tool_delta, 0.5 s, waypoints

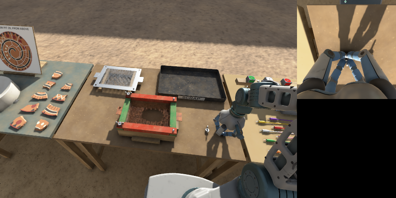R 375 672 353, 0 100 0, -62 0 79, 14, tips 0 -16 158, 16 0 158, 0 17 158, -16 0 158. Base. Head 9 50. Camera 691, 0 77 64, 100 0 0

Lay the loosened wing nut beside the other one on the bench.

R500500502500500500527t500485499i515500499m500514500r485500499 B500500500
